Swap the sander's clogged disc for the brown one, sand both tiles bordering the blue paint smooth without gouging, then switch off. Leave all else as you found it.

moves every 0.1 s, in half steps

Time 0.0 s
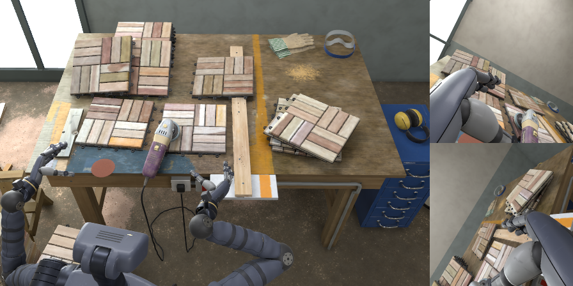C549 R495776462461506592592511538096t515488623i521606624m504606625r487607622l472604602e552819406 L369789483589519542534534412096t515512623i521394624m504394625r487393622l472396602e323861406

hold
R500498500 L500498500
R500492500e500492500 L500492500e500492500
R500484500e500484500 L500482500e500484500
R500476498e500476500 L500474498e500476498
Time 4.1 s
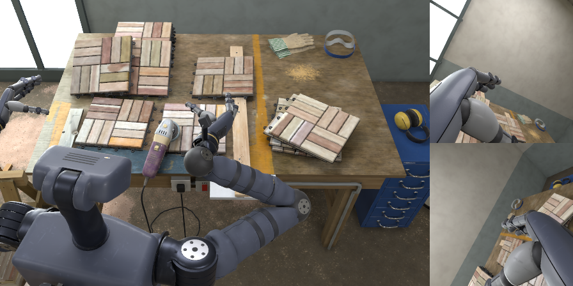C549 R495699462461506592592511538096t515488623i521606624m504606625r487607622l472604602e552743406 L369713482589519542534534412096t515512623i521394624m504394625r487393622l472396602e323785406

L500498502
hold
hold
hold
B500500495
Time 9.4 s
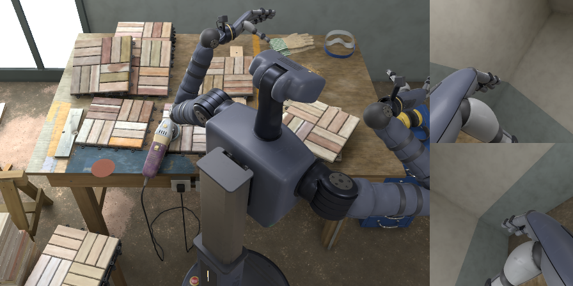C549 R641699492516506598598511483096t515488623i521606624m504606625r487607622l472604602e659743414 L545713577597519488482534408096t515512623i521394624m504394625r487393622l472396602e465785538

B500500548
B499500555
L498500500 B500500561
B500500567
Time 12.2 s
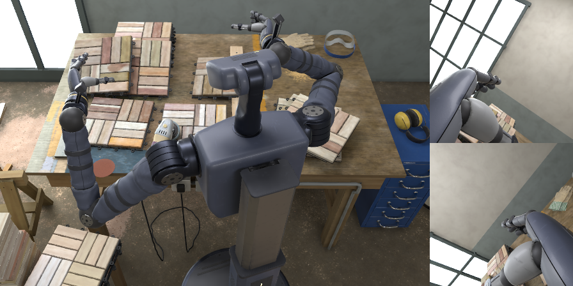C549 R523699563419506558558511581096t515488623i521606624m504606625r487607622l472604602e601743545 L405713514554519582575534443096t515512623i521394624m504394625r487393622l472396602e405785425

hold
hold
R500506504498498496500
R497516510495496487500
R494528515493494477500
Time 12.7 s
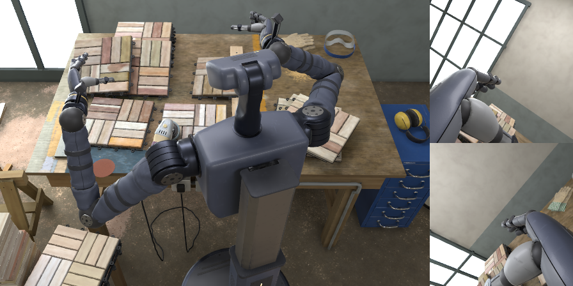C549 R523701564418511557558509581096t515488623i521606624m504606625r487607622l472604602e602743544 L405713514554519582575534443096t515512623i521394624m504394625r487393622l472396602e405785425

R493540521492490469500
R493552527488484462500e521518488
R497564528485480458500
R501572528483476456500
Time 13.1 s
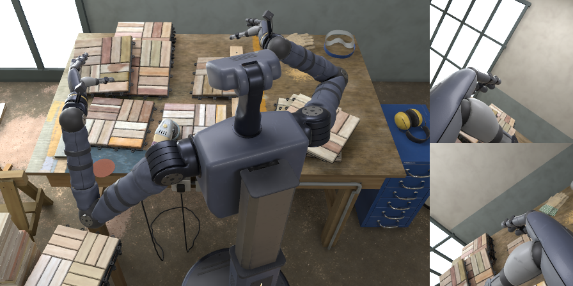C549 R521713569419538545550502587096t515488623i521606624m504606625r487607622l472604602e607746542 L405713514554519582575534443096t515512623i521394624m504394625r487393622l472396602e405785425

R503578525481470454500
R508582521481464455500e537514476
R514582516481458459500e537516472
R521578512482454464500
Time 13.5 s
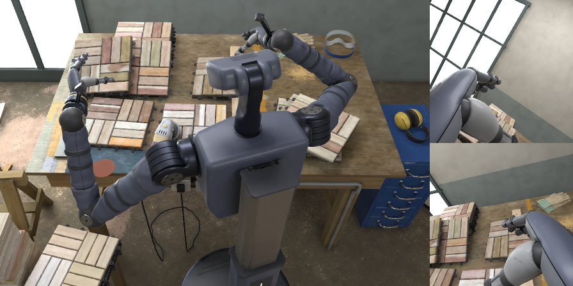C549 R523732573429569516525502597096t515488623i521606624m504606625r487607622l472604602e615749537 L405713514554519582575534443096t515512623i521394624m504394625r487393622l472396602e405785425

R525572509483452472500
R530564505484452480500
R532554504489454487500
R536544504493456495500e540498466
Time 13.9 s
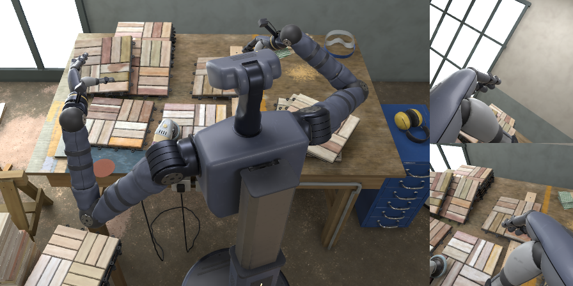C549 R530747573442580484490512599096t515488623i521606624m504606625r487607622l472604602e624751530 L405713514554519582575534443096t515512623i521394624m504394625r487393622l472396602e405785425

R538534506496460502500e540492466
R537524510501466506500e534496468
R537516512505472509500e530492471
R537512514505476511500e527490473
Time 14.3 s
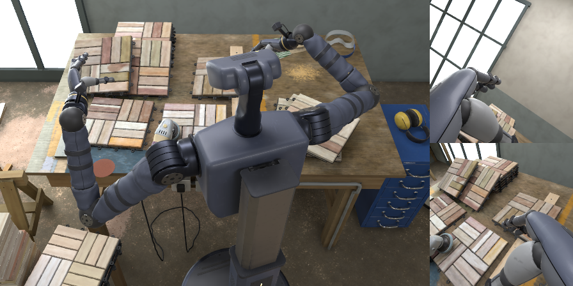C549 R538753574445577469463511592096t515488623i521606624m504606625r487607622l472604602e632749523 L405713514554519582575534443096t515512623i521394624m504394625r487393622l472396602e405785425

R532508516507482511500e523492477
R528504515509488511500e518494480
R524502515507492509500e514494486
R521500512505494507500e512496487
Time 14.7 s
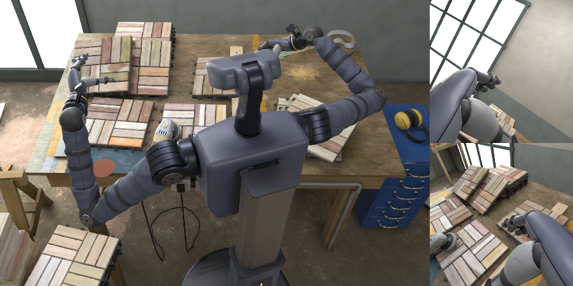C549 R545754578442575467453503588096t515488623i521606624m504606625r487607622l472604602e636748519 L405713514554519582575534443096t515512623i521394624m504394625r487393622l472396602e405785425

R515500508505496505500e509496489
hold
R502500500
hold
hold
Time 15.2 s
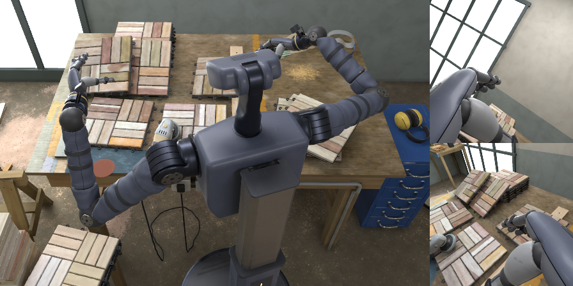C549 R547754579441574467451500587096t515488623i521606624m504606625r487607622l472604602e637747517 L405713514554519582575534443096t515512623i521394624m504394625r487393622l472396602e405785425

hold
Ri499500500m500496500
Ri498500500m500476497r500484501l500495502
Ri496500500m501449480r500456492l502471507
Ri495500500m502444456r502437465l506442492
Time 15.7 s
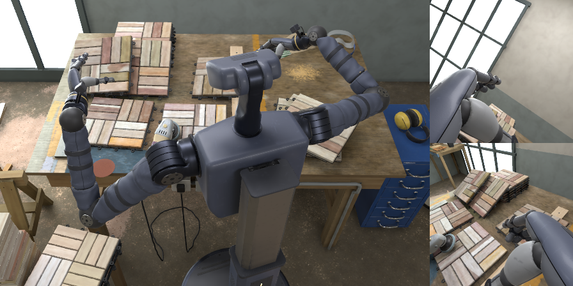C549 R547754579441574467451500587084t515488623i518605624m505568615r487576620l473587608e637747517 L405713514554519582575534443096t515512623i521394624m504394625r487393622l472396602e405785425

Rm502464456r503451448l507441464
Rm501486472r503477456l505465455
Rl501492466
Rm500499495r500500495l500500486
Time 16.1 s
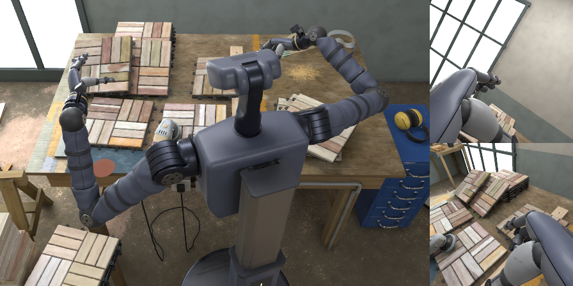C549 R547754579441574467451500587071t515488623i515604624m506543578r491540570l478539564e637747517 L405713514554519582575534443096t515512623i521394624m504394625r487393622l472396602e405785425

Rr500500496l501500494
L502502500
Rr500500498 L505504505498502504500
Rr500500499 L511510511495506511500e495496507
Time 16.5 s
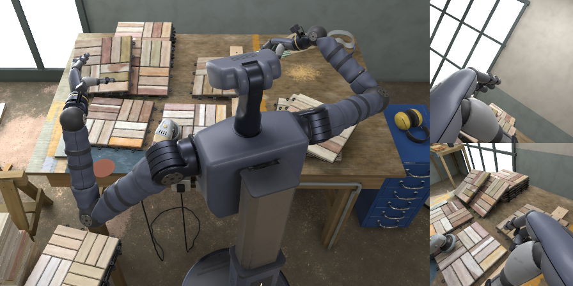C549 R547754579441574467451500587071t515488623i515604624m506544575r490540567l479539560e637747517 L406714515554522581573535442096t515512623i521394624m504394625r487393622l472396602e405785425

L518516516494508517500e496498514
L524522521491512523500e496496516
L531528524488516531500e492492517
L537532527490520537500e491490521
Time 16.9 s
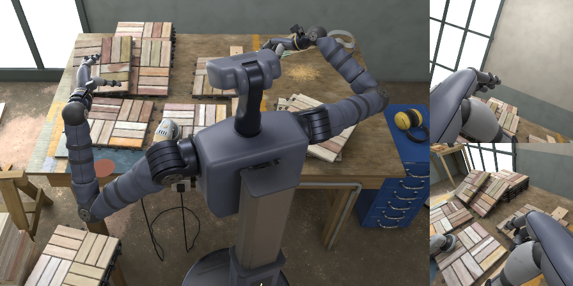C549 R547754579441574467451500587071t515488623i515604624m506544575r490540566l479539560e637747517 L412720520556538573558544432096t515512623i521394624m504394625r487393622l472396602e404784428

R500500500 L541538529489522541500e491490523
L545542527488526547500e489486525
L549546526490532551500e489484529
L552550522492538555500e488484531
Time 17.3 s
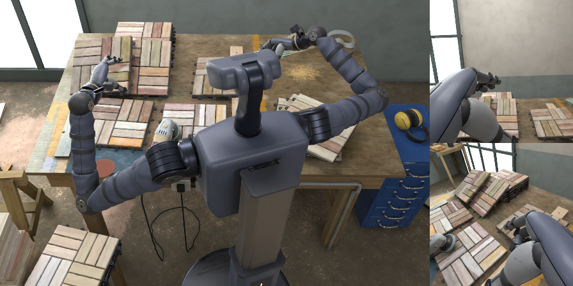C549 R547754579442574467451500587071t515488623i515604624m506544575r490540566l479539560e637747517 L422731525552564557523554419096t515512623i521394624m504394625r487393622l472396602e402781434

L550552520493540560500e486482531
L548552516495544560500e486478531
L547554510499550560500e489478529
L544554505501554561500e489478529
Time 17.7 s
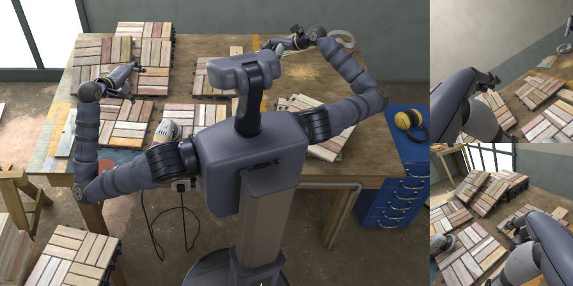C549 R547754579441574467451500587071t515488623i515604624m506544575r490540566l479539560e637747517 L433744528533586539468549419096t515512623i521394624m504394625r487393622l472396602e399777441

L538552502503556559500e489476529
L532550500505558557500e489474527
L529548497506560553500e489474525
L523544495509560547500e491476523
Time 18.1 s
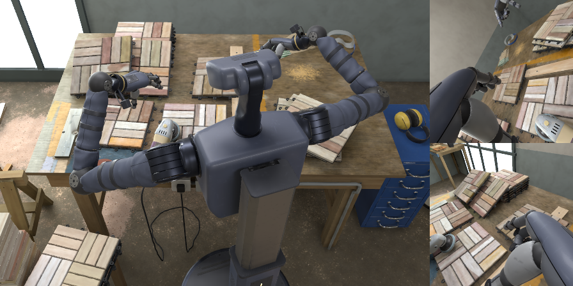C549 R547754579441574467451500587071t515488623i515604624m506544575r490540566l479539560e637747517 L439755527510594532420527447096t515512623i521394624m504394625r487393622l472396602e396771447

L517540494509560541500e491476521
L515536492508558537500e492476519
L511532491506556533500e492476517
L507528491507552527500e494480515
